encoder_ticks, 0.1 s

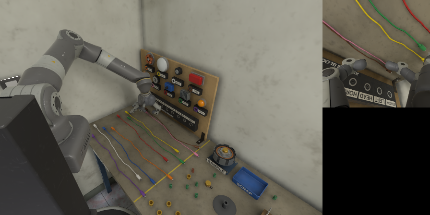R joints -7 77 -54 96 -70 -56 32, 595 -315 85, 23 -8 -97, 31 95 -1, 42, tips 0 -34 158, 30 122 159, 0 32 160, -30 123 159. Torso joints 933. Base. Camera -367 -329 798, 82 -6 -58, -7 -100 0
1963,2926,1436,3143,1251,1414,2406,42,0,-34,158,30,122,159,0,32,160,-30,123,159,933,0,0,2048

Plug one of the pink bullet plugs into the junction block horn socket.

1956,2925,1454,3139,1302,1463,2443,42,0,-33,159,30,125,157,0,32,160,-30,125,156,933,0,0,2048
